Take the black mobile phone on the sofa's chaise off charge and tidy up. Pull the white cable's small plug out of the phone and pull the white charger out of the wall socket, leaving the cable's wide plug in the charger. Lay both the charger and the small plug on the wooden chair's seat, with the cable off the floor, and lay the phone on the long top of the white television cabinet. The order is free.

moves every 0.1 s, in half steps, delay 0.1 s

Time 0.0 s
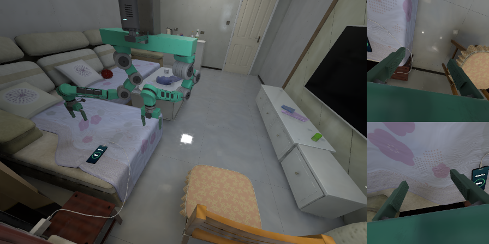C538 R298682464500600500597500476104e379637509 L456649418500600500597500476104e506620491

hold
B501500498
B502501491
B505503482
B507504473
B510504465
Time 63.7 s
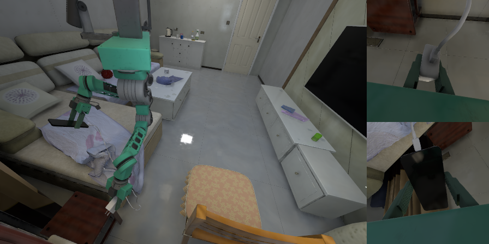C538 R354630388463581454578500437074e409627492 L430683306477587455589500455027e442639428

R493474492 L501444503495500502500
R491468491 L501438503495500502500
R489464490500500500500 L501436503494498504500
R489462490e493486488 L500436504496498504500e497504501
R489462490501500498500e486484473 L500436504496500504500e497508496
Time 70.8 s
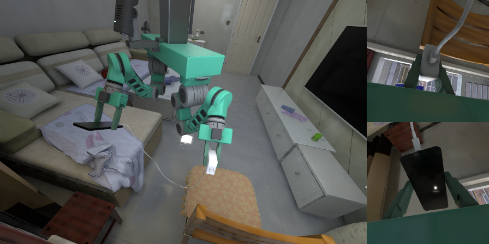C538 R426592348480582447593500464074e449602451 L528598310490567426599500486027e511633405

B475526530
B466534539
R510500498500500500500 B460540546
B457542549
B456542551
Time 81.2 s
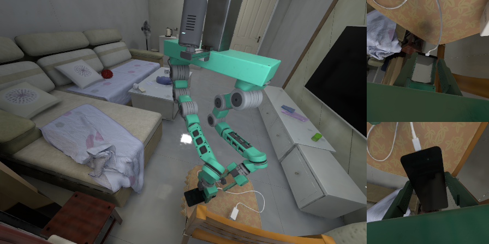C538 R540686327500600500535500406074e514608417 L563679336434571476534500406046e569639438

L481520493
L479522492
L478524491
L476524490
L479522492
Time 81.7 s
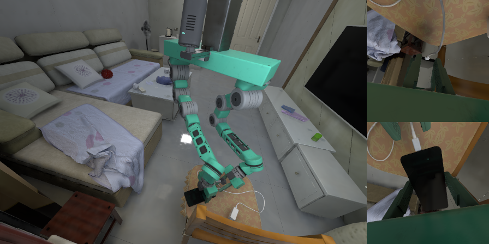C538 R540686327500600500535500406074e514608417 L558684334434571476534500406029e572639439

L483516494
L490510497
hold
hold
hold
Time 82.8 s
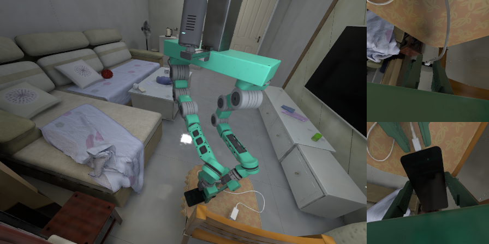C538 R540686327500600500535500406074e514608417 L555687333434572476534500406021e575640440

hold
hold
hold
hold
hold
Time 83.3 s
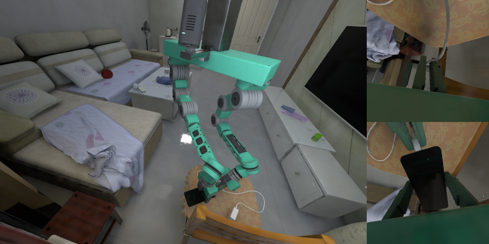C538 R540686327500600500535500406074e514608417 L554687333434572476534500406010e575640440

hold
hold
hold
L504500500
L510498503
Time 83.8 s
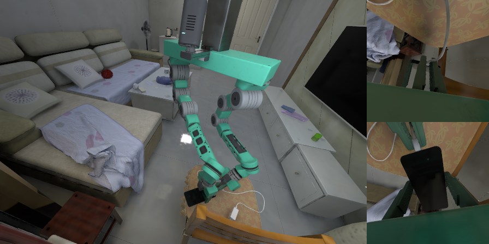C538 R540686327500600500535500406074e514608417 L554687333434572476534500406010e575640440

L513500504
L519500507
L521500508
L522500509
R491498496 L520502505500496500500
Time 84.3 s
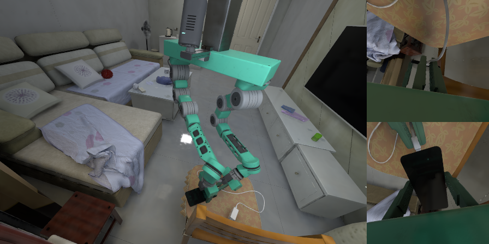C538 R541686328501600500535500406074e514608417 L557687334434571476534500406010e573640440

R490496497e497508501 L513510497501494498500e490496502
R473492496 L498520486502488496500
R453488497500498500500 L486528475502482496500
R430486510500494500500 L478534469502478496500
R415492532500490500500 L475536465503478495500
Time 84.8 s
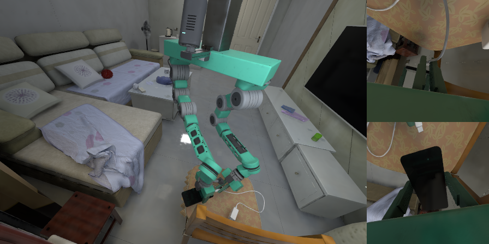C538 R535685327500600500535500406074e512610418 L559691332437573472542500409010e573639441

R409498553502488501500e458550562 L476536468503478495500e523502503
R406500563502486501500e458550571 L476536468503476495500
R405500566502486501500e475524541 L477536466503476495500e539510497
R404502564500486500500e463534571 L477534466503476495500e524508496
R404502564499484502500e478526545 L477532466502478496500e533514487
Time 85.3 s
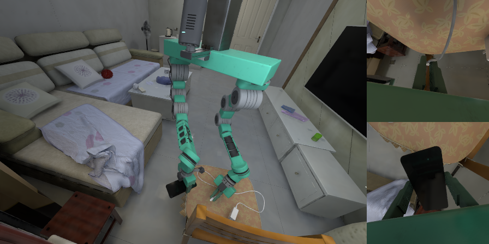C538 R512684339500600500545500411074e501619433 L552700323447576463559501419010e583641441

R405502566499484502500e471534568 L478530471500482496500e520506492
R405500566500484500500e484518541 L484528479500488496500e521512484
R405500566500486500500e478524563 L489520486502492496500e509504491
R403500566500486500500e488512537 L492518489501494498500e507508490
R405502566500486500500e484520555 L495516493e504502496
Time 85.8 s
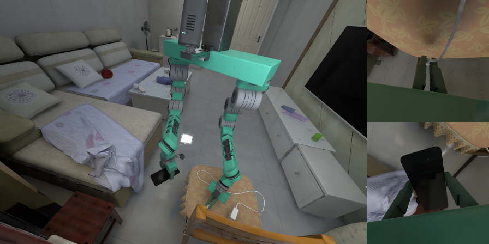C538 R487684356500600500557500418074e494627450 L548708317455578457569500428010e589643437

R405502565501484503500 L496516496500498500500
R405502566501484503500 L494514495
R403500566502484501500 L494516495
R404500562500486500500 L494516495
R411500558499486502500 L495516497
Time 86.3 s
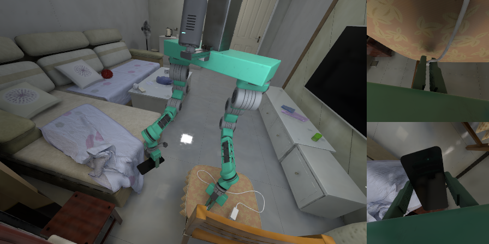C538 R463685373500600500568500426074e491631463 L546712315456578456571500429010e590644434

R420500554499488502500 L495518497
R439500541502492501500 L496514496
R463500526502494501500 L496510496
R482500509 L497506496
hold
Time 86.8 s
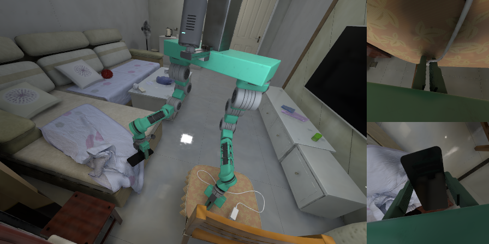C538 R445685385500600500574500433074e490632468 L545716314456578456571500429010e590645433

hold
hold
hold
R500498500 L500500500500500500516
hold
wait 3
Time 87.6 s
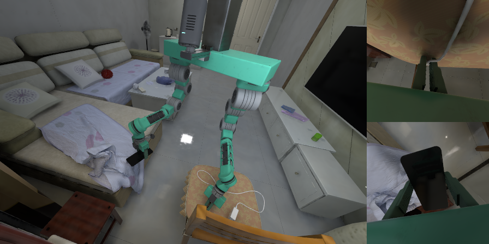C538 R444685386500600500575500433074e490632468 L545716314456578456571500429010e590645433

hold
hold
hold
L498496504
L500484504
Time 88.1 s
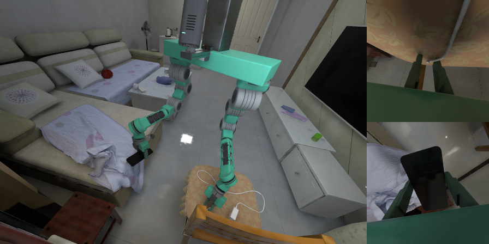C538 R444685386500600500575500433074e490632468 L545716314456578456571500429026e590645433

L500462504501498498500
L502442505
L495428511507500495500
L480426522514498489500
L462426532522498482500
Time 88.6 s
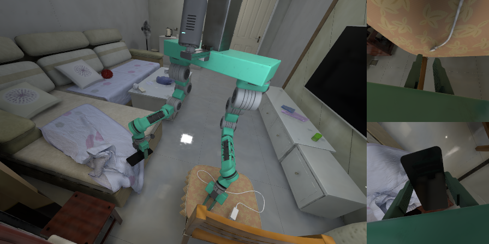C538 R444685386500600500575500433074e490632468 L545705316458580457571500430026e591643435

L445428544530496475500
L438430549536494469500
L436428553537494467500
Re500498500 L438428552537494467500e462512392
L441430551535494470500
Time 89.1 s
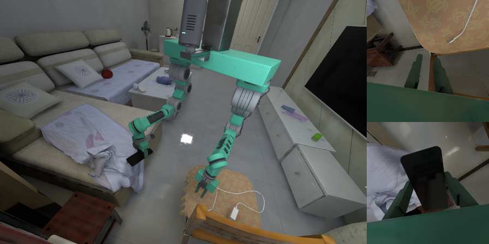C538 R444685386500600500575500433074e490632468 L532686327479595478574501433026e596644419

L451440540529496474500
L466460528521498481500
L483478516512500490500
L494492508
L498498504503500499500
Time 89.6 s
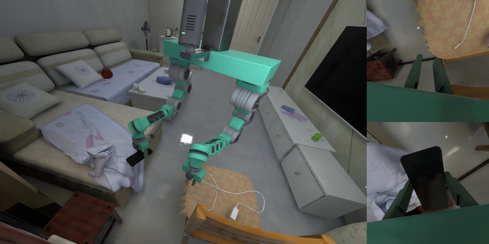C538 R444685386500600500575500433074e490632468 L522673336499600498577500436026e585640402

hold
hold
hold
hold
B499501502
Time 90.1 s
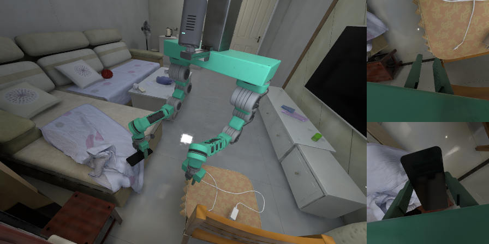C538 R444685386500600500575500433074e490632468 L521673337499600499577500436026e584640402

B494504506
B488508513
B481512520
B475516527
B469519533
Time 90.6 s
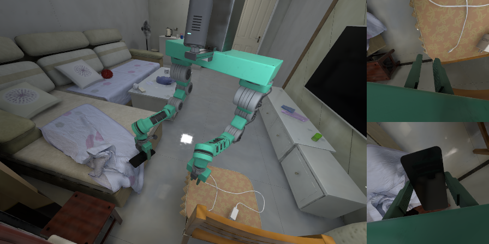C538 R451685384500600500577500436074e494632468 L530673337499600499579500439026e591640405

B463523540
B458526545
B453529550
B449531554
B446532557
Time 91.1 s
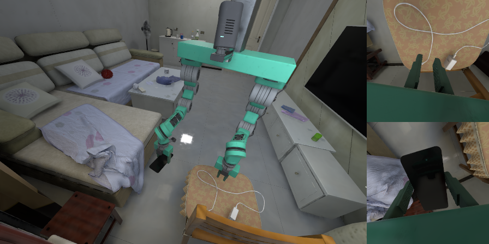C538 R485685378500600500586500449074e514632468 L570673345499600499588500452026e620640421

B442533561
B440534563
B440535563
B440536564
B440536564
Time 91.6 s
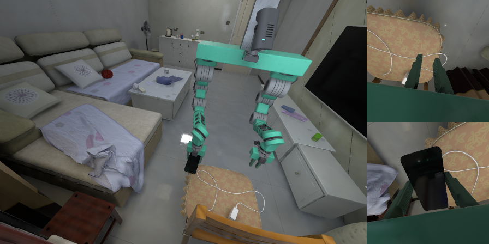C538 R536685381500600500596500470074e543632475 L626673368499600499596500473026e656640454

B440535563
B442534561
B445532558
B448531555
R494496495498500499500 B451529552
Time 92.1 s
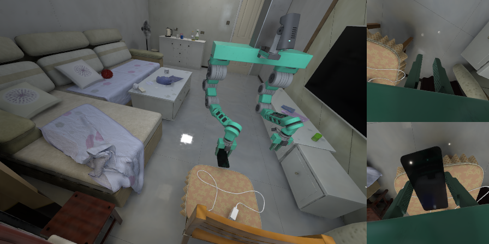C538 R585685396500600500600500494074e569632488 L676673405500600499600500497026e685640494

B456527547
B461524543
B466521537
B472518530
B478514523
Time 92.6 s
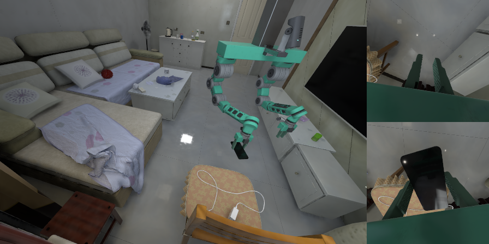C538 R619685414500600500599500512074e587632502 L707673438500600499599500515026e699640528

B484510517
B491506511
B497503505
B499505504
B499511510
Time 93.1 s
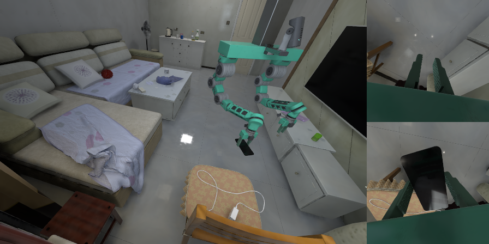C538 R629685421500600500598500517074e592632507 L715673451500600499598500520026e703640540

B498519518
B496527525
B494534532
B493541539
B492547545
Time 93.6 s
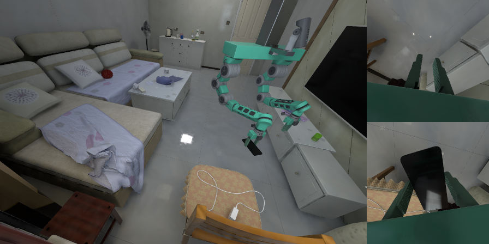C538 R648685423500600500597500525074e605632507 L731673459500600499596500528026e713640548

B492552549
B491557554
B489561559
B488563561
B488565563
